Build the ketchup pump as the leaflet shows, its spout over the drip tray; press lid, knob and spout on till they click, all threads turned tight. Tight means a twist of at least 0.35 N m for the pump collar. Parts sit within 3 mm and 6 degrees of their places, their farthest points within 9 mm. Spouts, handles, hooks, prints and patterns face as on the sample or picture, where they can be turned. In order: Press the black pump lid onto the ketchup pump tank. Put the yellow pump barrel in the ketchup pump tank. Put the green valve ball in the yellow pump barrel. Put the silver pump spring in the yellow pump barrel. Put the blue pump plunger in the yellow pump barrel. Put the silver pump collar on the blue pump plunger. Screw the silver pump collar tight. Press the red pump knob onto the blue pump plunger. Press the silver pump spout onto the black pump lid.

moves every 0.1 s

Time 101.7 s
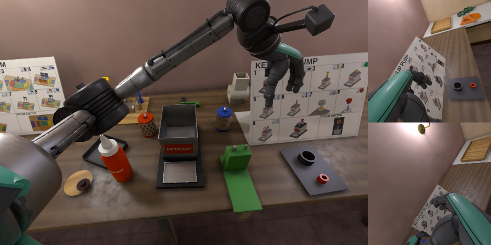C545 R597484292441537572581526553096t515488623i521606624m504606625r487607622l472604602e624534204 L559564332516598485415506447076t515499624i524408626m506408625r490460566l478461560e454556318 E522539

L539538488514517502500
L539538489515516502500
L539538488515516502500
L538539488515517502500
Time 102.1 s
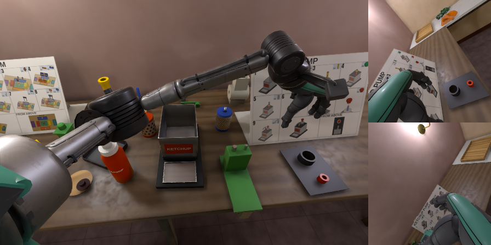C545 R597484292441537572581526553096t515488623i521606624m504606625r487607622l472604602e624534205 L575580328511599503405511472076t515499624i524408626m506408625r490460566l478461560e465558315 E522539

L537540489514517503500
L535541490514517502500
L533542491515517501500
L527541493514515501500
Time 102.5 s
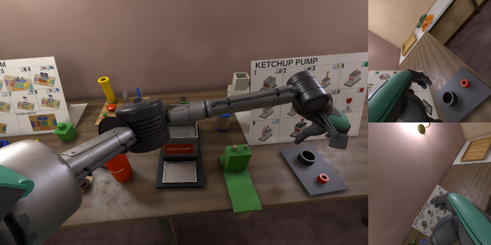C545 R597484292441537572581526553096t515488623i521606624m504606625r487607622l472604602e624534205 L590598324510597522400510500076t515499624i524408626m506408625r490460566l478461560e478561309 E522539

L519536496511513500500e515503490
L511527498508510499500e508498496
L505517501505506498500e502497500
L501508501
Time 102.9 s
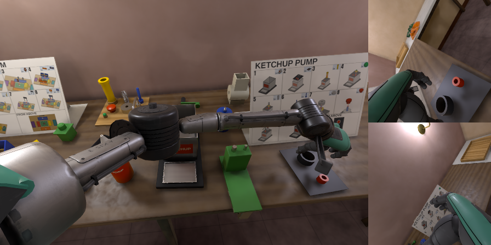C545 R597484292441537572581526553096t515488623i521606624m504606625r487607622l472604602e624534204 L597610323514594532402509516076t515499624i524408626m506408625r490460566l478461560e483561307 E522539

L500502501
L500500500500500500500
L500500500
Lt500498500m500501500
